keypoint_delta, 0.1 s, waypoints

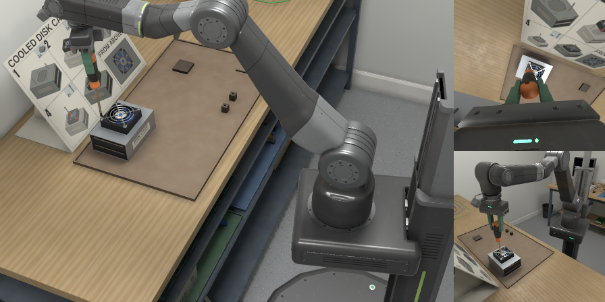R -368 1041 1364, 0 100 0, -2 0 100, 33. Base. Camera 1317, -2 70 71, 100 3 0

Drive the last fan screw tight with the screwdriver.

R500504500502500533497500467 B500500500
